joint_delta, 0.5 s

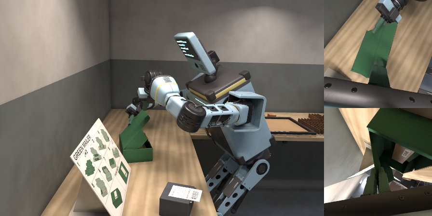R joints 80 57 -54 113 97 -41 -76, 541 -145 144, 37 81 -45, -74 -3 -67, 6. L joints 122 29 -68 104 -81 80 -8, 489 9 280, 12 -52 -84, -99 -10 -8, 0. Torso joints 377. Base. Camera 734 1325 631, -24 -94 -25, -97 24 3

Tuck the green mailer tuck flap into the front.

R500501500501499500501494 L520384461445459464558501 T498 B500500500
